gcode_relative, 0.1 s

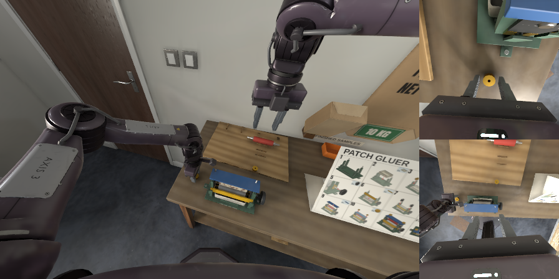R 453 -166 1181, 0 0 -100, -19 -98 0, 44. L 487 68 818, 0 0 -100, -95 30 0, 43. Base. Camera 137 -1 1450, 69 0 -73, 0 -100 0

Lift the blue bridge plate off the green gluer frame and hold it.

T1 G91 G1 X0.2 Y-0.4 Z-0.3
T2 G91 G1 X0.0 Y0.3 Z0.7 A0.0 B-0.2 C0.0 S42.5
